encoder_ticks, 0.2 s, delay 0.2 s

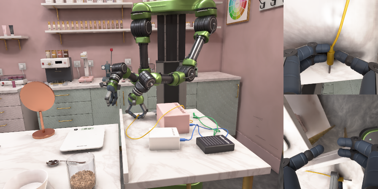R joints 25 -10 127 8 -65 160, 452 -395 70, 17 -18 -97, -97 13 -20, 24, tips 0 -21 129, 12 20 131, -12 20 130. L joints -44 29 68 30 -75 125, 478 -231 0, 1 5 -100, -12 -99 -5, 9, tips 0 15 128, 12 -10 131, -12 -14 131. Torso joints 665. Base. Camera 1537 -113 401, -97 -8 -24, -8 100 -3
2333,1929,3498,2135,1304,3870,24,0,-21,129,12,20,131,-12,20,130,1546,2383,2826,2387,1196,3475,9,0,15,128,12,-10,131,-12,-14,131,665,0,0,2048

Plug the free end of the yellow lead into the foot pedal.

2333,1930,3498,2135,1303,3870,24,0,-22,130,12,20,131,-12,20,131,1546,2381,2821,2384,1197,3474,0,0,7,125,12,-5,127,-12,-6,128,664,0,0,2048
